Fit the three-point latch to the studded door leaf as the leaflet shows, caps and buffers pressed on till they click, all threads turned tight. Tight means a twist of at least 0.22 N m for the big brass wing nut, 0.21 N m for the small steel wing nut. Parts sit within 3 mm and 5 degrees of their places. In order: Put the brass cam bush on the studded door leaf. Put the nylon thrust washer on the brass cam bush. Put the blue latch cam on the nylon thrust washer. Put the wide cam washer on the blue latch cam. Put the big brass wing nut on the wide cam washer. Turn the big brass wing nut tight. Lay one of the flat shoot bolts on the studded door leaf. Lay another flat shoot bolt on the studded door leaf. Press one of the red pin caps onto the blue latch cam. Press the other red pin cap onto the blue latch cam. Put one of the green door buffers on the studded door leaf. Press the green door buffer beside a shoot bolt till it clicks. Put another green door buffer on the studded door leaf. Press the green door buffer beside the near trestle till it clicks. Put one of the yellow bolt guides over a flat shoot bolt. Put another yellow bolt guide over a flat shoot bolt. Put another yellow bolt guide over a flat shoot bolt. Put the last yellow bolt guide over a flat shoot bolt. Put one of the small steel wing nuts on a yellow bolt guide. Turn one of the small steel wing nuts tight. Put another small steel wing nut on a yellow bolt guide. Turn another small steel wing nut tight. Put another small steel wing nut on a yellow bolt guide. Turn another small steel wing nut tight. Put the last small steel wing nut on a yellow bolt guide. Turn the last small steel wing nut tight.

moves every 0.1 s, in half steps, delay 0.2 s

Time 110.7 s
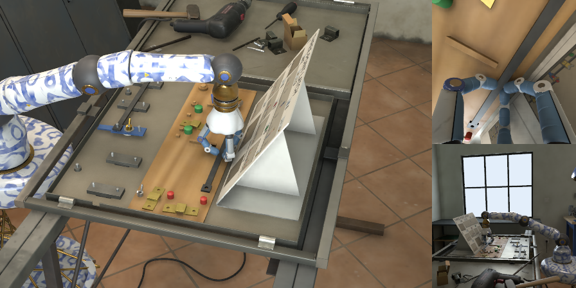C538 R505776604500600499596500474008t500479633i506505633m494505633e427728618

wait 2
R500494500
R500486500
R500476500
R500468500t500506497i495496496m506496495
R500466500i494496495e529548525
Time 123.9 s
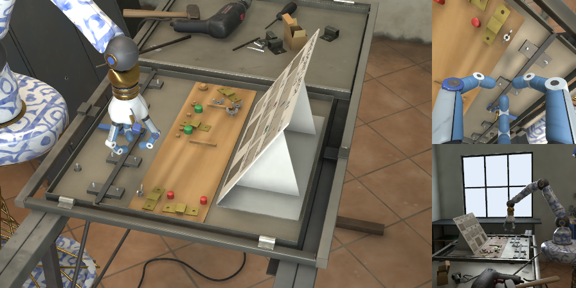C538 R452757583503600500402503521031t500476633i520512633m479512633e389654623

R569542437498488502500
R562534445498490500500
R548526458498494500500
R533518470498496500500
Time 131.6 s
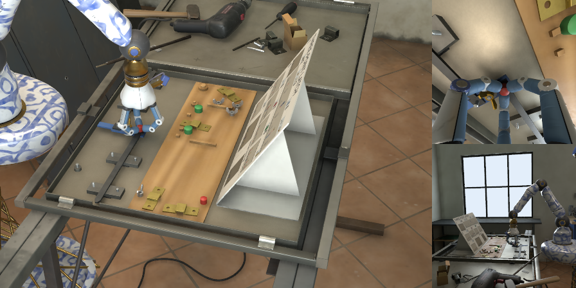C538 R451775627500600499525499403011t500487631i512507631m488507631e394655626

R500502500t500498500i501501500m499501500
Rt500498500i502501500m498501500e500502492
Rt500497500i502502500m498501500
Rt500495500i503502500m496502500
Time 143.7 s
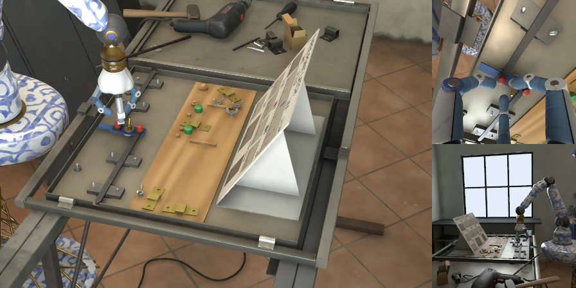C538 R438766631499600499597500475030t500477632i520512632m480511633e380650626

R600502542500482500500e581542470
R612502547500480500500
R618502551500478498500
R616502549500478498500
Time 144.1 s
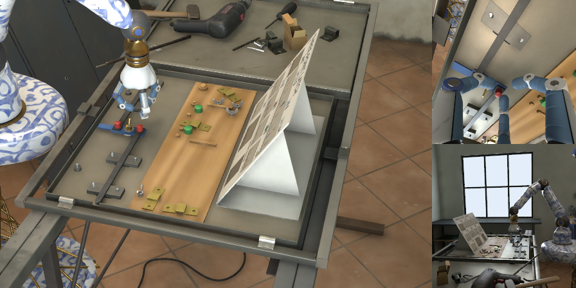C538 R456766639498600499599501486030t500477632i520512632m480511633e396658621

R606510543500480498500
R592520538500482498500
R571522531500486496500
R549518522502490496500
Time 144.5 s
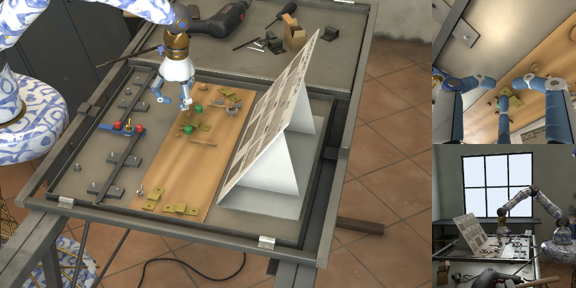C538 R479768648498600499600502501030t500477632i520512632m480511633e414671623

R524510509
R510504502500498498500
hold
hold
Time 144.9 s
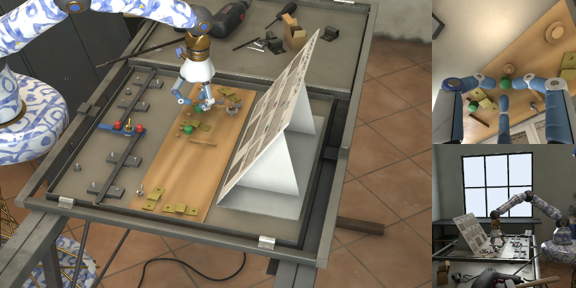C538 R488771652499600500600501507030t500477632i520512632m480511633e419677624

hold
R500504500
R502510500500498498500
R502514500
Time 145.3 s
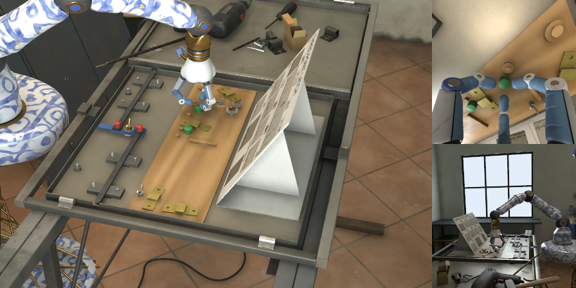C538 R488771652499600499600501507030t500477632i520512632m480511633e420677624

R500516500
R500516500
R500512500
R500506500
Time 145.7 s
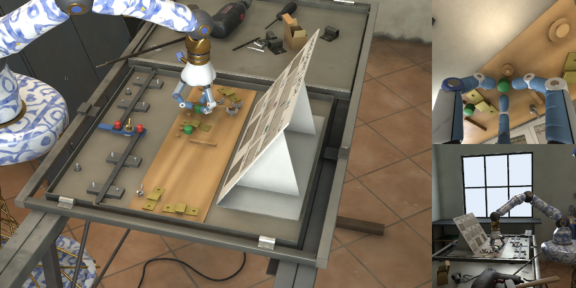C538 R489774652500600499600500508030t500477632i520512632m480511633e420678624

hold
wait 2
Rt500506500i496497500m504497500
hold
Ri496497500m504497500
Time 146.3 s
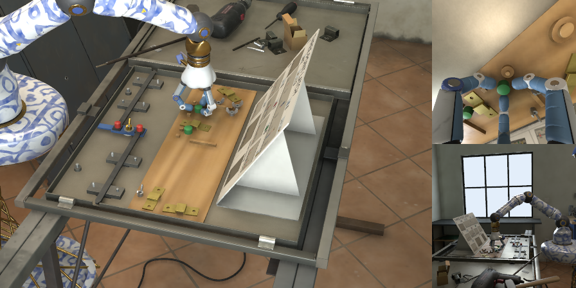C538 R489775652500600499600500508030t500477632i520512632m480511633e421678625

Rt500503500i496498500m505498500
Rt500503500i496498500m505498500
Rt500500499i498499498m502499498
Rt500503497i494496495m506496495
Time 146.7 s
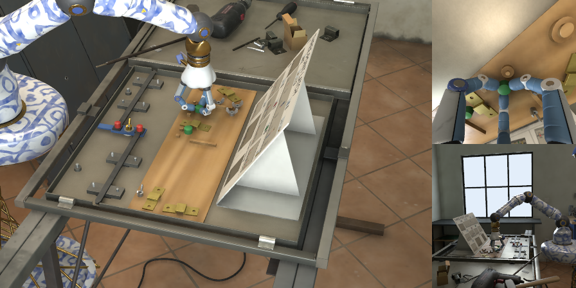C538 R489775652500600499600500508019t500483633i516509633m485509633e421678624

Rt500506495i490494492m510494492
Rt500507495i489494493m511494492
Ri490495494
hold
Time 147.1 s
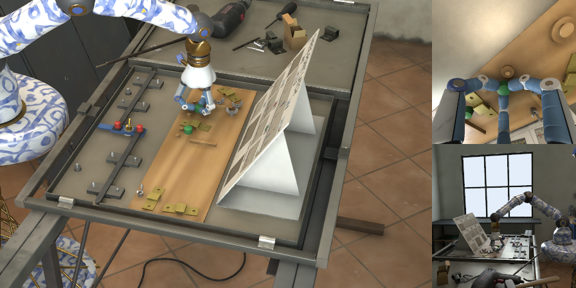C538 R489775652500600499600500508017t500483631i514507631m486508632e421678624

hold
R500492498t500506497
R500484500
R500476500
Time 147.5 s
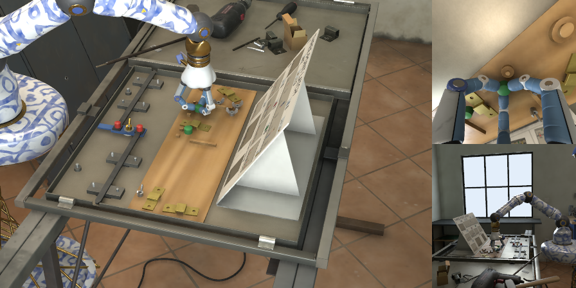C538 R489775652500600499600500508016t500484631i514507631m486508631e421678624

R498470502
R484466507500494500500
R465464516500486500500
R441476527500476500500e466462496
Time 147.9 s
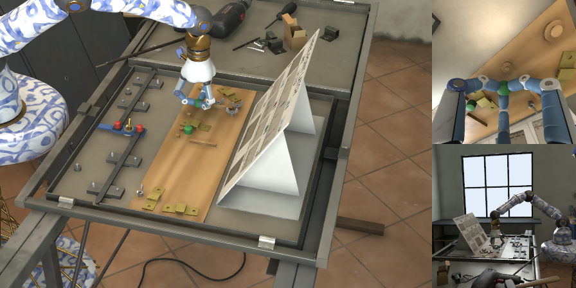C538 R488770652500600499600500508016t500484631i514507631m486508631e419676625

R422490536500468502500e460460496
R404500544500462502500e454456502
R392500551500458502500e448454506
R384498553500454502500e446456510
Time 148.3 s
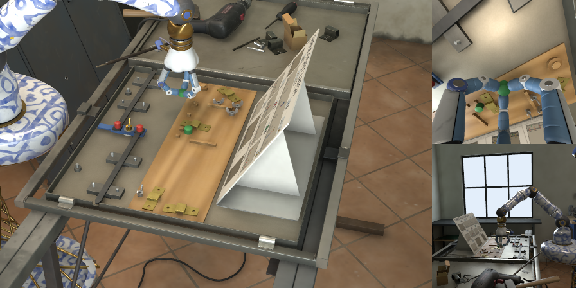C538 R475766658500600499596500527016t500484631i514507631m486508631e412668624

R386502551500454502500e447460512
R396512547500458502500e459470514
R410520542500464502500e473482513
R429520531500472502500e486490511
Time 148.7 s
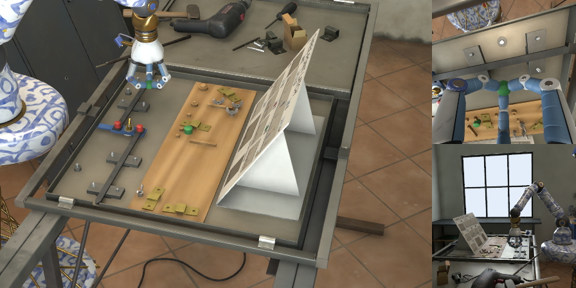C538 R452767668501600498583500556016t500484631i514507631m486508631e401659627

R451518522502480504500e494494506
R474510511e500498504
R490504504500496502500e500502500
hold
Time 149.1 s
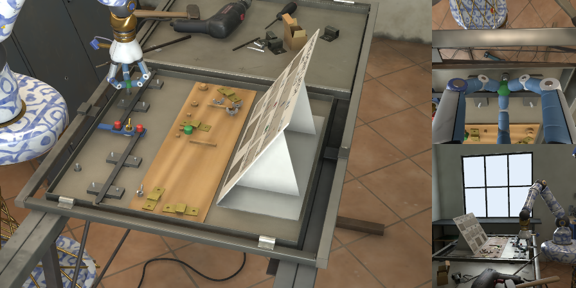C538 R439771674500600499572501570016t500484631i514507631m486508631e396656630

hold
hold
hold
R502504502m510494494
R504508504
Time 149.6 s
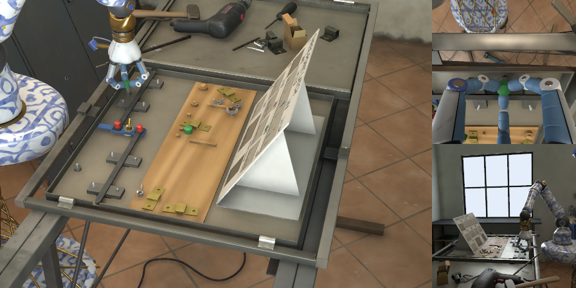C538 R438771674500600498571501570016t500484631i514507631m486508631e396656630

R502508502
R500506500
R500506500
R500508500
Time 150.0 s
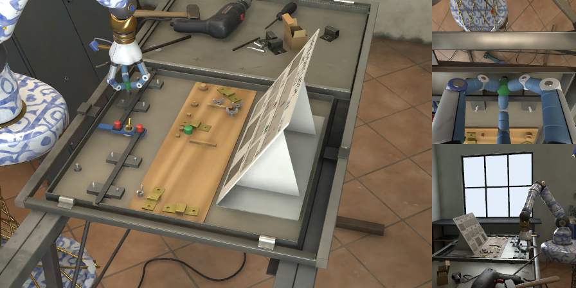C538 R439772675500600498571501570016t500484631i514507631m486507632e398657630

R500508500
R500506500
R500506500
R500506500
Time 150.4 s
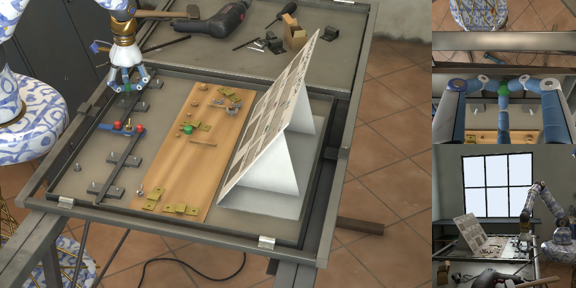C538 R439774675500600498571501570016t500484631i514507631m486507632e399658630

hold
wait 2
Rt500503498i495498497m505497497
Rt500499500i499500500m501500500
Ri501500500m499500500
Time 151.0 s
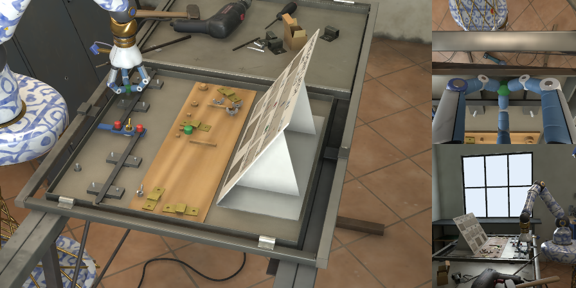C538 R439775675500600498571501570016t500484631i514507631m485507632e400658630

Rt500499500i501501500m499501500
Rt500498500i502501500m499501500
Rt500497500i502501500m498501500
Rt500496499i503502499m497502499
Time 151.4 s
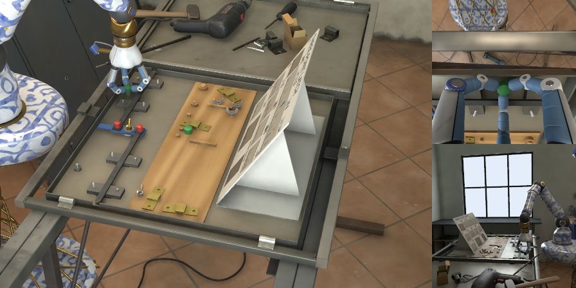C538 R439775675500600498571501570020t500482632i516508632m484508632e400658630

Rt500498500i502501500
Ri502502500m498502500
Rt500499501i501501501
R500496500i501501501
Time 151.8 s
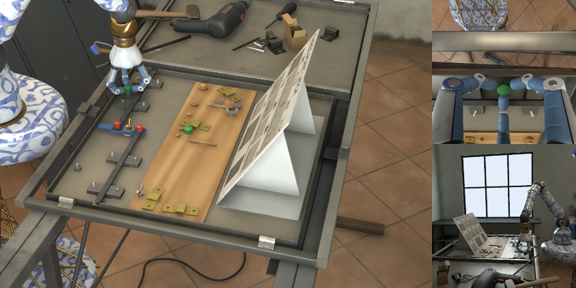C538 R439775675500600498571501570026t500478631i518510631m481510632e400658630

R498488498
R498482498
R498480500
R500484500
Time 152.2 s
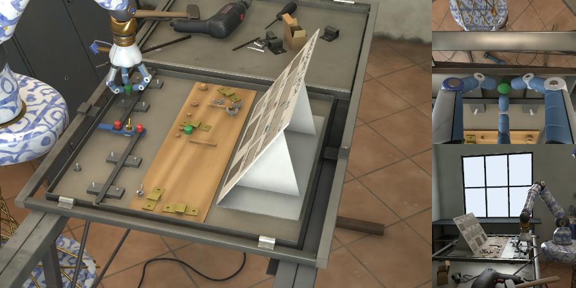C538 R439773674500600498571501570029t500477632i519511632m480511632e399657630

R500492500
hold
hold
hold
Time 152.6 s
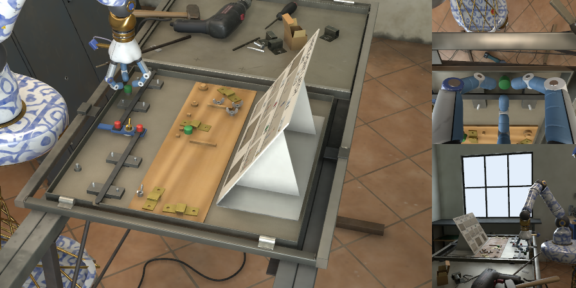C538 R438771675500600498571501570029t500477632i519511632m480511632e396656630

Rt500506500i495498500m504498500
Rt500511500i490495500m509495500
Rt500506500i495497500m505497500
Rt500504497i494496495m506496496
Rt500499500i498499500m501499500
